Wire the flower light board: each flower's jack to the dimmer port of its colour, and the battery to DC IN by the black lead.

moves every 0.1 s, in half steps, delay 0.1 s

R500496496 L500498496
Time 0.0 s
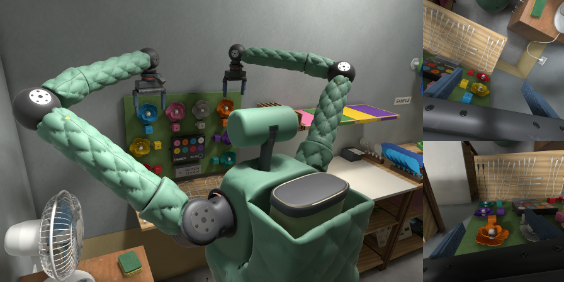C523 R534588620500600500417500445110e649545567 L437592545500600500417500445110e385560433

R500496496 B499497500
B497491500
B495483500
B492474500
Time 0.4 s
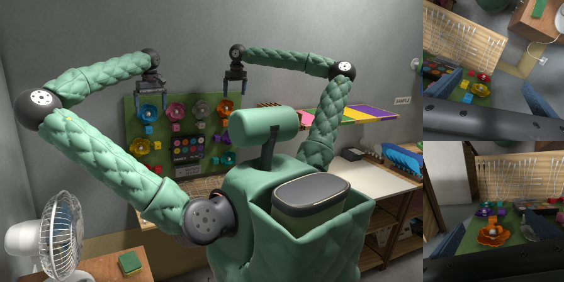C523 R536588620500600500417500445110e651545568 L439592546500600500417500445110e387560433

B489465500
B486458500
L506496501 B485452500
B484448500
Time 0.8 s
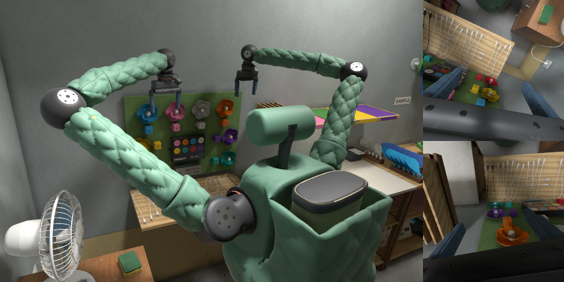C523 R553588625500600500417500445110e666545572 L456592551500600500417500445110e401559438

B483445500
B482443500
B482444500
B482445499
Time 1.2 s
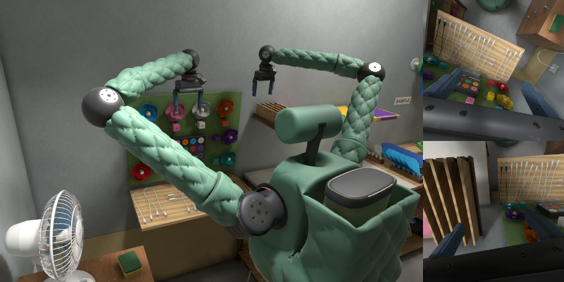C523 R574588632500600500417500445110e689545579 L478592557500600500417500445110e425560444

B484448499
R497496496 B485452500
B486457500
B489465500
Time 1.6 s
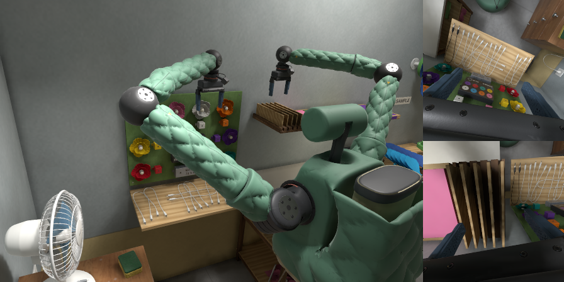C523 R598588639500600500417500445110e713545586 L502592564500600500417500445110e449560451

B491471500
B494481500
B497490500
hold
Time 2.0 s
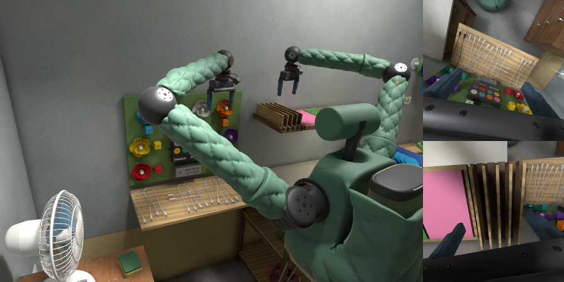C523 R611588643500600500417500445110e725544589 L515592568500600500417500445110e461560454

hold
hold
hold
hold
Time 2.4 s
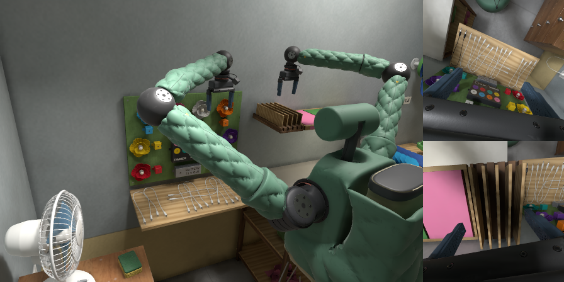C523 R611588642500600500417500445110e726545590 L514592568500600500417500445110e462560455

hold
hold
hold
hold
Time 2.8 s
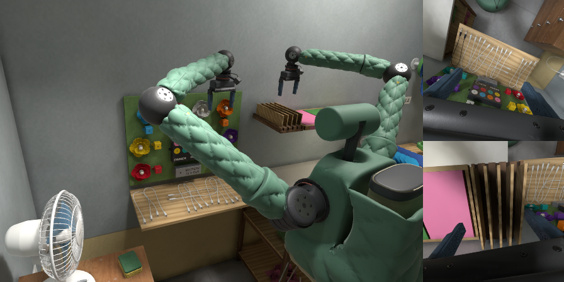C523 R612588643500600500417500445110e726545590 L515592568500600500417500445110e462560455

L500496496
R500490496e486494509 L500490496e499496511
R502480496e486484509 L500482496e499488511
R502472496e486476509 L502474496e499480511
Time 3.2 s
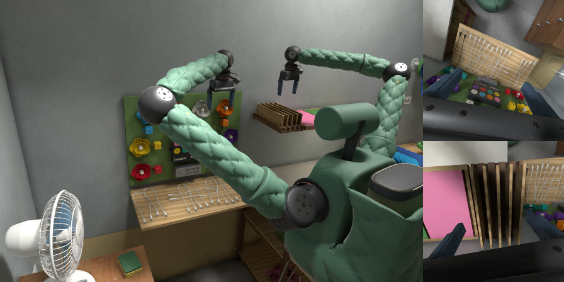C523 R611587643500600500417500445110e726544590 L515591568500600500417500445110e462559455

R500468496e486470509 L502468496e498474512
R500460496e486462509 L499460497e498468512
R499452497e485458508 L499454497e499462511
R499446497e483456507 L499448497e501460512
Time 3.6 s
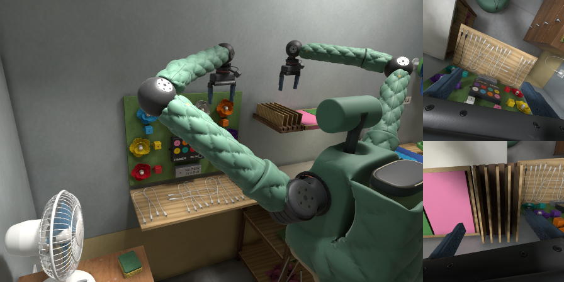C523 R611579643500600500417500445110e726538589 L515583568500600500417500445110e462553455

R500452496e485458508 L500452496e501462512
R500452496e485458508 L500452496e499462511
R500456496e486460509 L500456496e499464511
R500458496e486460509 L499458497e498464512
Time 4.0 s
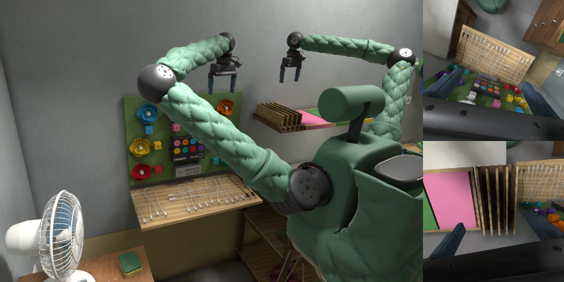C523 R611570643500600500417500445110e726528589 L515574568500600500417500445110e463543455

R499458497e485458510 L499458497e498462512
R499454497e485456510 L499456497e499460511
R500454496e486458509 L500456496e499462511
R500452496e485458508 L502454496e501462512
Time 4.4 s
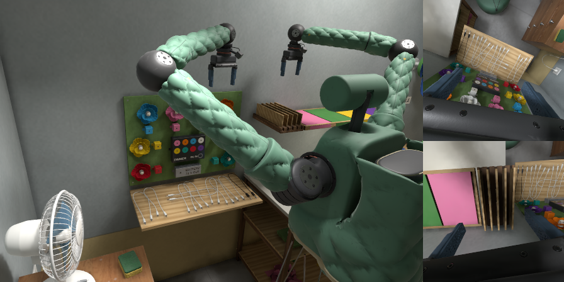C523 R611560643500600500417500445110e726519589 L515564568500600500417500445110e462534455

R502456496e485460508 L502456496e500464513
R502458496e486460509 L500458496e498464512
R500460496e485460510 L500462496e498464512
R497458496e484458509 L499458497e498462512
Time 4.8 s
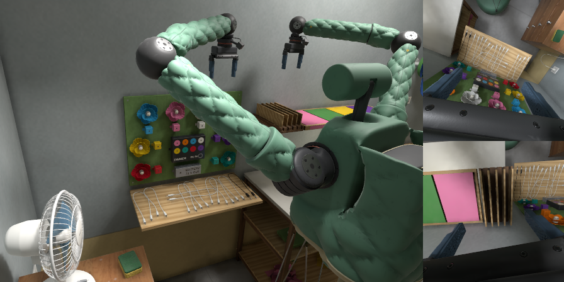C523 R612550643500600500417500445110e726510589 L515554568500600500417500445110e463525455

R499454497e484458509 L499454497e500462513
R500454496e485458508 L500454496e501462512
R500456496e485460508 L500458496e499464511
R500460496e485462510 L500460496e498466512
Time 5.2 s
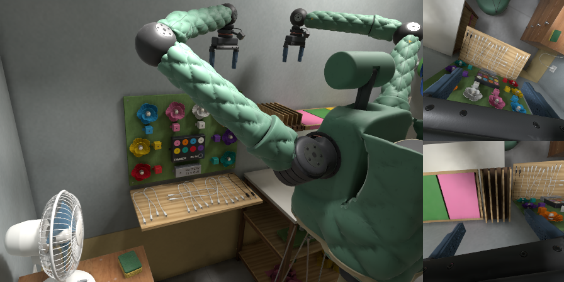C523 R611541643500600500417500445110e726501589 L515545568500600500417500445110e463516455

R500458496e485460510 L500458496e498464512
R500454496e484456509 L499456497e498462512
R500454496e484458509 L500456496e498462512
R500456496e484460509 L500458496e500462513
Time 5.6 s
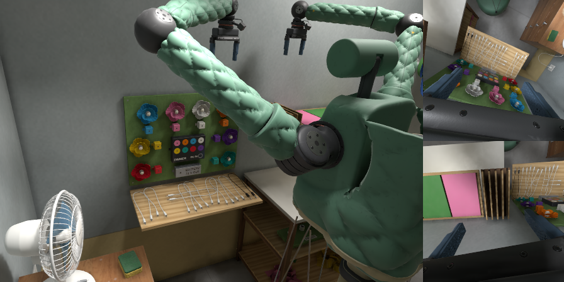C523 R611532643500600500417500445110e726492589 L515536568500600500417500445110e462507455

R500458496e484460509 L500458496e500464513
R500456496e484458509 L500456496e500464513
R500456496e484460509 L500456496e500464513
R500458496e484460509 L500458496e500464513
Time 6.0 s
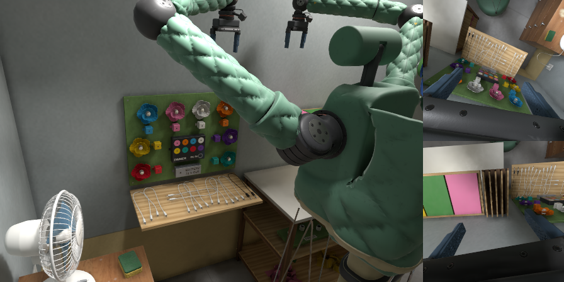C523 R611524643500600500417500445110e726483589 L515527568500600500417500445110e462498455

R499458497e484460509 L500460496e500464513
R499458497e483460511 L499460497e500464513
R500460496e484460509 L499460497e500466513
R500462496e485462510 L500462496e498466512
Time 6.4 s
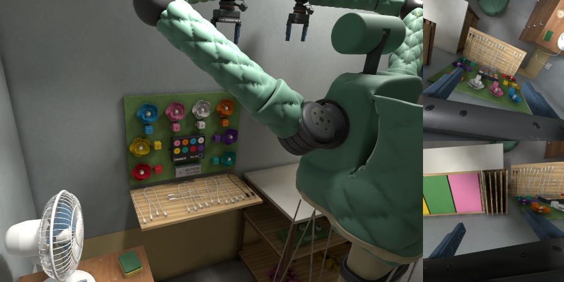C523 R611515643500600500417500445110e726474589 L515519568500600500417500445110e463489455

R500470496e486464513 L500470496e495468513
R500478496e484474512 L500478496e497478514
R500486496e484488509 L500488496e498492512
hold
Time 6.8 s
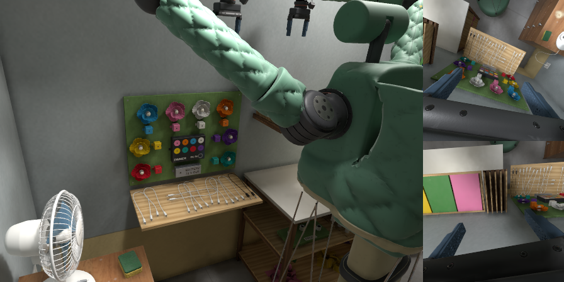C523 R611510643500600500417500445110e727467589 L515514568500600500417500445110e462482455

hold
hold
hold
L500498496
L496504498
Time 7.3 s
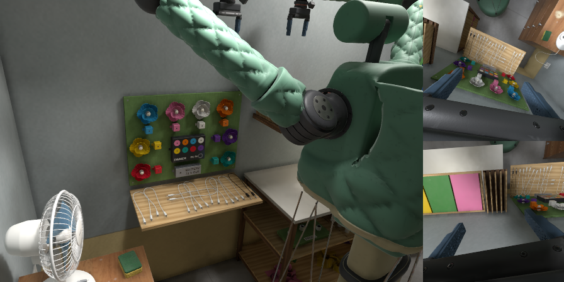C523 R611509643500600500417500445110e727466589 L515513568500600500417500445110e462481455

L493510501502500501500
L491514504
L488520505502500501500e486524522
L486528509e481532522
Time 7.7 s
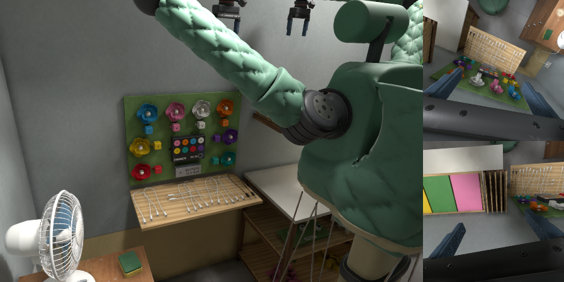C523 R611509643500600500417500445110e727466589 L513516569499600500417500445110e461483455

L484532509504500502500e481532522
L481536510e482534520
L480542512504502502500e480538521
L477546513505502503500e479544523
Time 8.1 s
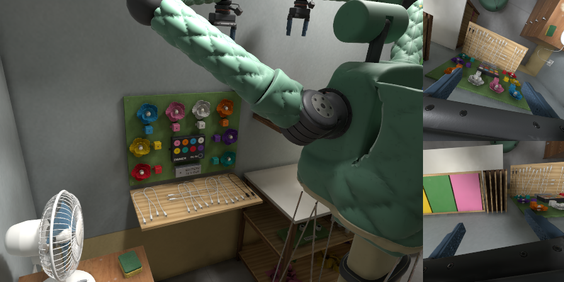C523 R611510643500600500417500445110e727466589 L509525573498600502417500445110e458489457

L476548515505500503500e477546522
L475558516506500501500e477550522
L475560516506500501500e476552519
L474564515505500503500e475558521
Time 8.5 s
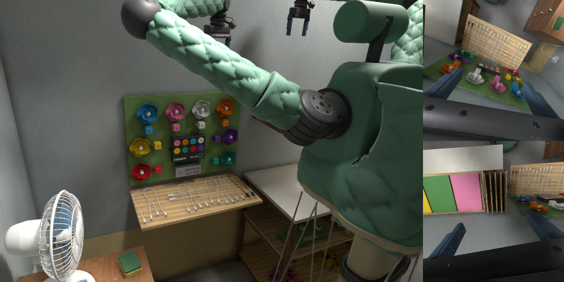C523 R611509643500600500417500445110e727466589 L504537577497600506416501445110e453498460

L474566515505502503500e475562521
L475570514507502504500e477564517
L473576513507500504500e476568515
L474574511507500504500e477568513
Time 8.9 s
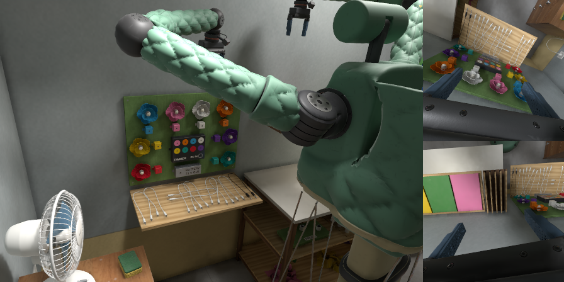C523 R611510643500600500417500445110e727466589 L498553581495599511416501446110e447510461

L475576509507502504500e477570508
L476578507509502505500e479572505
L476580507510500503500e482574504
L479578505510500503500e485572503
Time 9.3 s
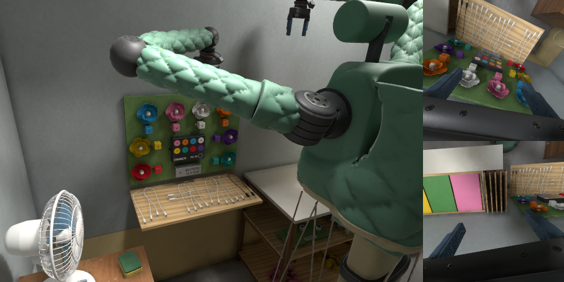C523 R611509643500600500417500445110e727466589 L492571584492598516415502447110e442525461

L478578502509502505500e486574501
L479580500509502505500e488572498
R502498496 L483580498509502505500e490572497
L482576495509502505500e492570494
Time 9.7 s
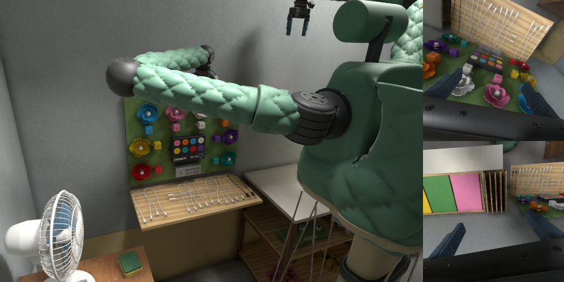C523 R611509643500600500417500445110e727466589 L488589585489597523415503448110e439540459

L483572493509500505500e492568489
L487572491509500505500e496566491
L488570489509502505500e496566486
L489568487508502506500e499566486
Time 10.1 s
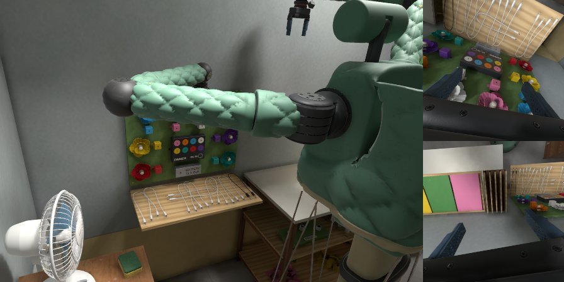C523 R611510642500600500417500445110e727466589 L484606584486595529414503449110e437554454

L490560488508502506500e500558487
L492562485507502504500e501556482
L494554486507502504500e501546485
L496554482506502506500e503550486
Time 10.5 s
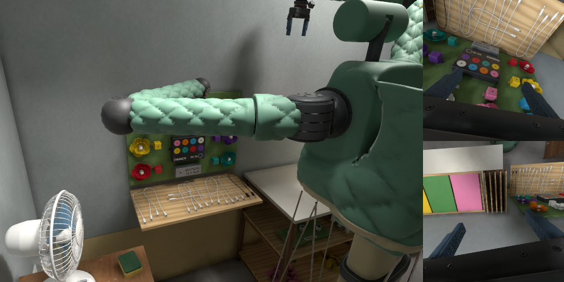C523 R611510642500600500417500445110e727466589 L482620581483592534413503450110e437566449

L496546482506502506500e504546484
L496542482506500506500e504540484
L498540483506500506500e505538487
L500536484505502503500e505534487
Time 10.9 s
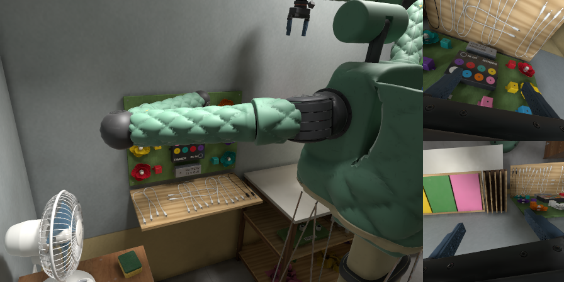C523 R611509642500600500417500445110e727466589 L480631578480590539413501451110e437576443

L500532484505502503500e505530487
L499528486504502505500e504528488
L500524487503502504500e504524493
L500522487503502504500e504522493
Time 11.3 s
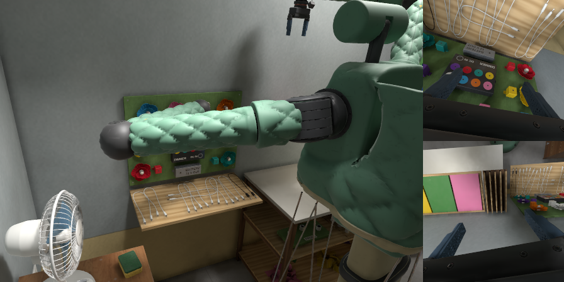C523 R611509642500600500417500445110e727466589 L480638575478588542412501453110e438582438

L502518488e504522493
L501512489504500502500
L502508492
L503506495
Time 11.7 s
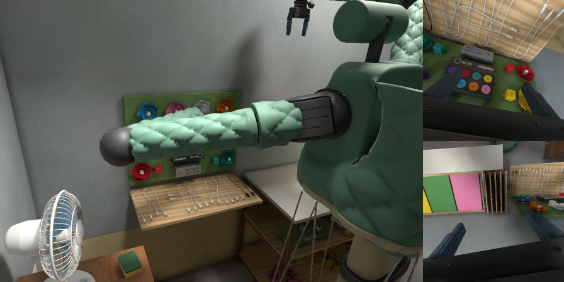C523 R611509642500600500417500445110e727466589 L480642573477587544412500453110e439585434

L502502496
hold
hold
hold
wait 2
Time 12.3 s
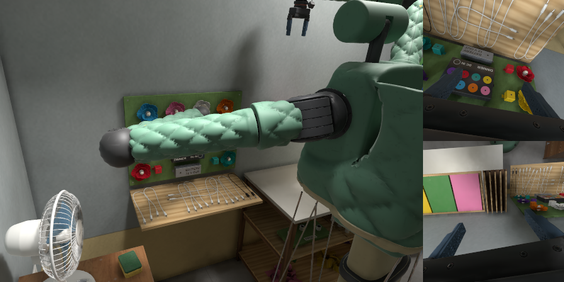C523 R611509642500600500417500445110e727466589 L480643572477587544412500453110e439586434

L506494497
hold
hold
hold
L496510503502494501460
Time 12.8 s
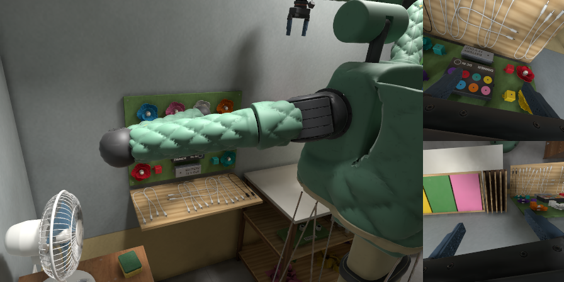C523 R611509642500600500417500445110e727466589 L480643572477587544412500453110e439586434

L490526506501486503460
L481546510501472503460
L473566513504460502460
L465582518504452505462
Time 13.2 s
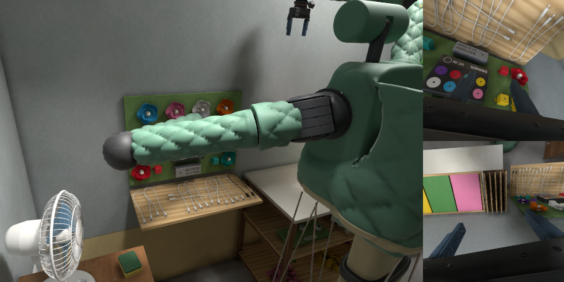C523 R611509642500600500417500445110e727466589 L477651574469586541420500440053e440590437

L461594518504444505500e519564562
L461596518504444505500e523564567
L461596518503446506500e527566569
L461598518503444506500e532570572
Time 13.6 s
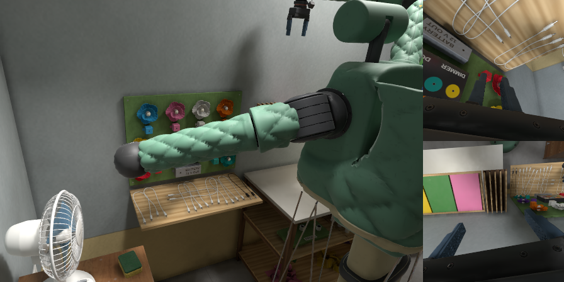C523 R611509643500600500417500445110e727466589 L468672579453584527451500413026e444602448

L464596517503444506500e537570574
L465600515501444507500e543570577
L466594513501446507500e547568577
L470592513502446505500e550564577
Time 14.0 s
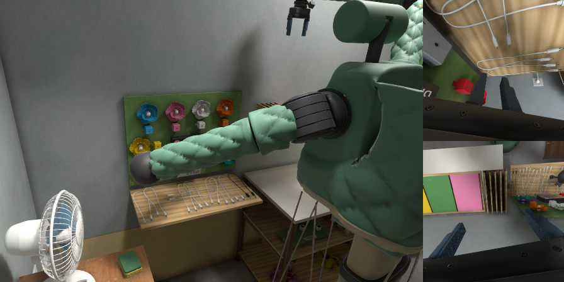C523 R611509643500600500417500445110e727466589 L460694583442581505490500400026e451617462

L476588512500450504500
L481572506500458504500
L487556502500466504500
L493538501501476503500
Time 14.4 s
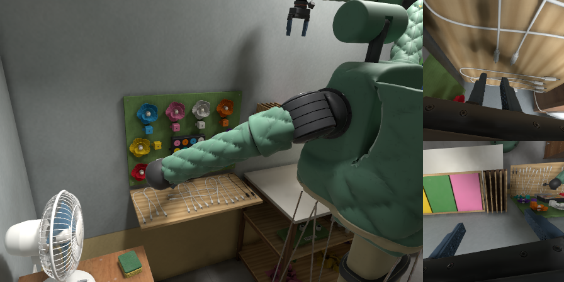C523 R611510643500600500417500445110e727466589 L455711585441579486522500403026e461629474

L499522497499486502500
L499508497500492500500
hold
hold
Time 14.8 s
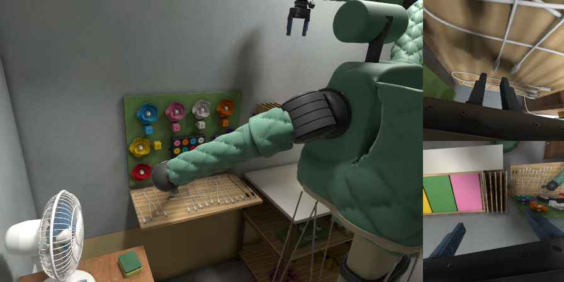C523 R611509643500600500417500445110e727466589 L454717586442579478535500407026e465634479

L499498497
hold
L499498497
L497498496
L496498495
L497498496
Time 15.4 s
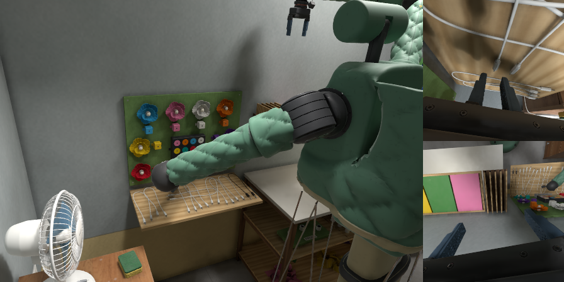C523 R611509643500600500417500445110e727466589 L454717586442579478535500406026e465634478

hold
hold
L501510498e508502518
L502524496500498500500
L502530496
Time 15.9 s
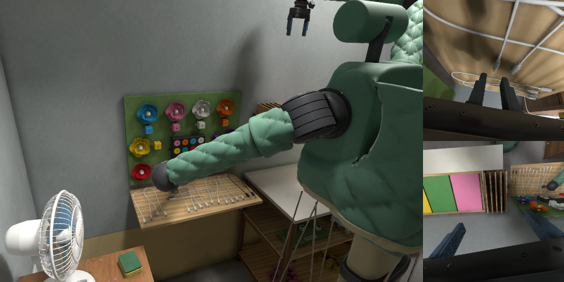C523 R611509643500600500417500445110e727466589 L454719585442579478535500406026e466634479

L502530496
L501520498
L501510498
hold
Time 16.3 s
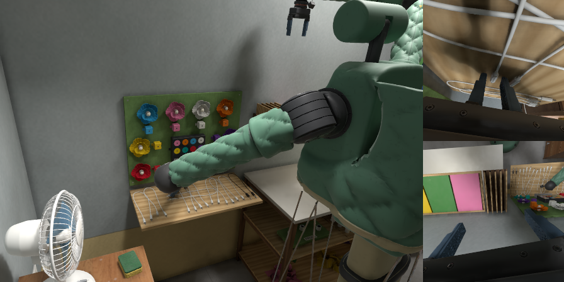C523 R611510643500600500417500445110e727466589 L454725585442579478536500407026e468636480

hold
L502498496500500500474
hold
L499498497
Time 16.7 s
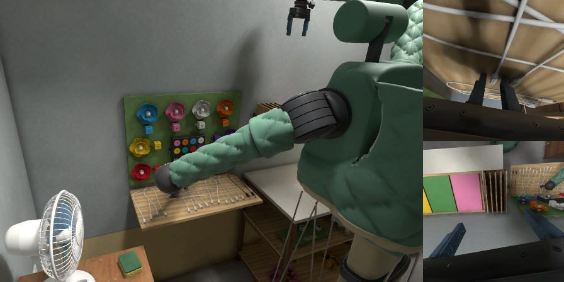C523 R611509643500600500417500445110e727466589 L454725585442579478536500407024e468637480

hold
hold
hold
L499490497500508500500
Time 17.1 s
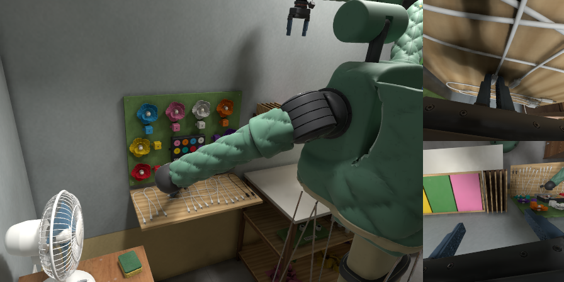C523 R611509643500600500417500445110e727466589 L454726585442579478536500407010e468637480

L499478497500518500500
L496464495500534500500e471470478
L490452493500548500500e459458462
L484442491501558498500e453450448
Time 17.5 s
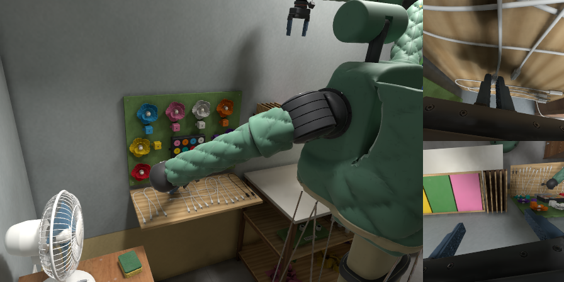C523 R611510643500600500417500445110e727466589 L453720585439578489517500401010e464633476

L480438494501566498500e452442438
L477440497500570500500e454438437
L475442500500570500500e459438437
L472448505502570501500e464440444
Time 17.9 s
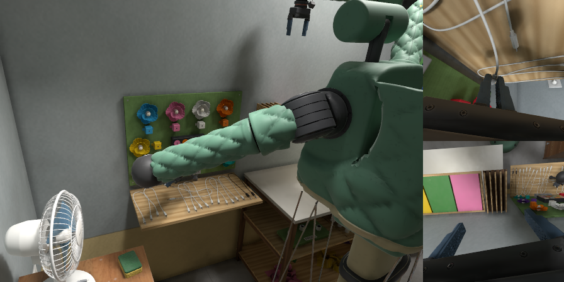C523 R611509642500600500417500445110e727466589 L449707584441579520467499405010e452620461

L472454510502572501500
L472460514500570500500
L476468519500562500500
L480476521501550498500e486460497
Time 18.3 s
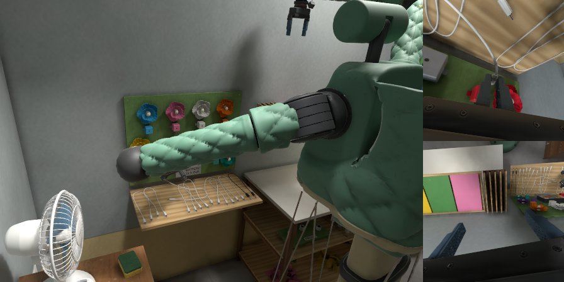C523 R611509642500600500417500445110e727466589 L443699587459578546425499434010e445606448

L483484518501540498500e489466508
L490492515500528500500e494480515
L496496512500520500500
hold
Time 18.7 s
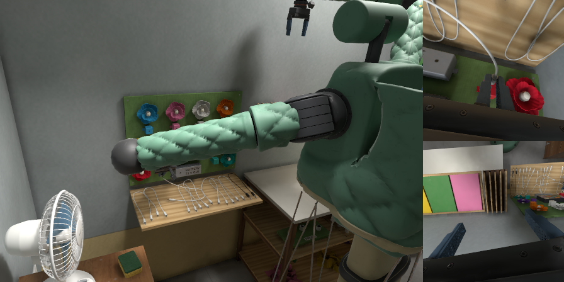C523 R611509642500600500417500445110e727466589 L440696591473578556410500457010e442599446

hold
L503496499
hold
hold
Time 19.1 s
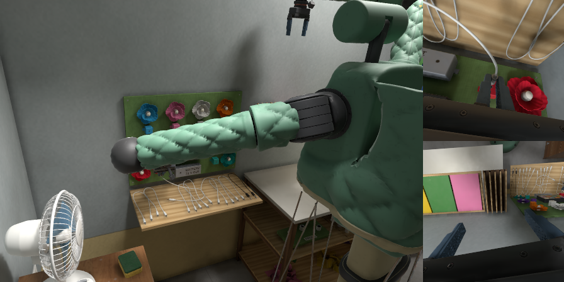C523 R611509642500600500417500445110e727466589 L440696592475578557409500460010e442598446

hold
L504496500
hold
hold
hold
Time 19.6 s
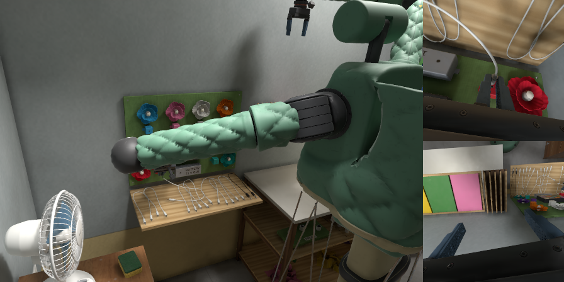C523 R611509642500600500417500445110e727466589 L440696592475578557409500459010e442598446

L498494499
L495494502
L494496503
L496496507
